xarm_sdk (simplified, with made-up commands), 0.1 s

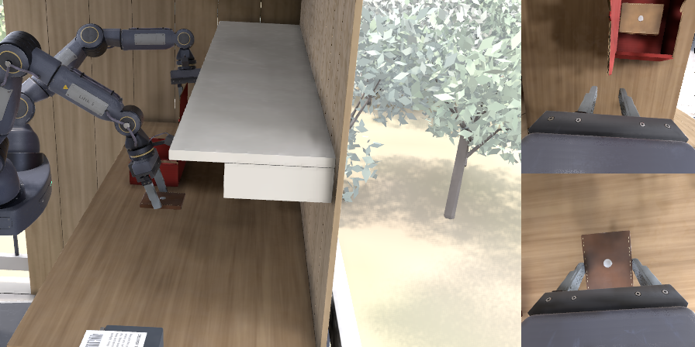R 535 -339 94, 34 -6 -94, -15 -99 0, 87. L 628 253 176, 9 -25 -96, -98 13 -12, 40. Base. Camera 572 -1973 836, 13 92 -38, 99 -12 5
right.set_servo_cartesian([535.0, -339.3, 93.5, 179.8, -20.2, -8.7])
right.set_gripper_position(674)
left.set_servo_cartesian([627.9, 252.6, 175.7, -172.8, -13.8, -99.5])
left.set_gripper_position(306)
base.move(0.0, 0.0, 0.0)

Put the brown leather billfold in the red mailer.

right.set_servo_cartesian([524.0, -287.7, 98.7, 180.0, -20.0, -8.7])
right.set_gripper_position(644)
left.set_servo_cartesian([627.8, 252.6, 175.8, -172.7, -13.8, -99.5])
base.move(-0.1, 0.0, 0.0)
